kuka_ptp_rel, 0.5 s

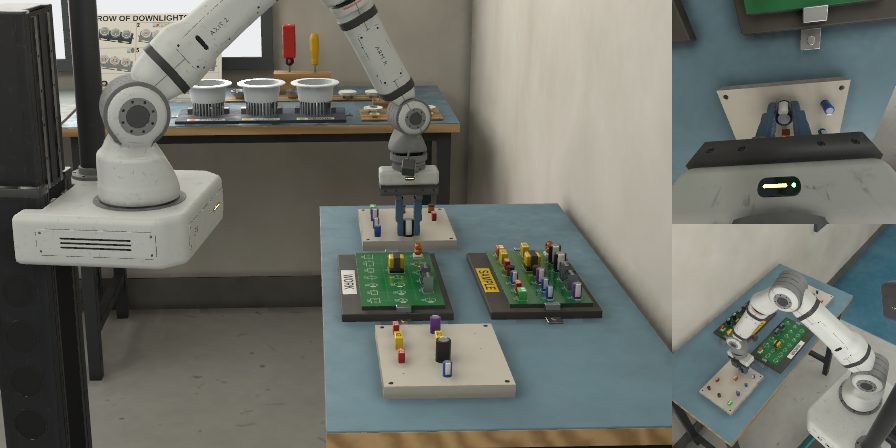R joints -23 43 109 0 28 105, 528 200 33, 1 0 -100, -99 -16 -1, 20. Torso joints 546. Base. Camera 670 -1866 680, -13 95 -29, 99 13 -1

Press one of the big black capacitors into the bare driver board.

PTP_REL {A1 0.33, A2 -4.13, A3 0.53, A4 0.06, A5 3.60, A6 -0.40}
GRIP(0.0)
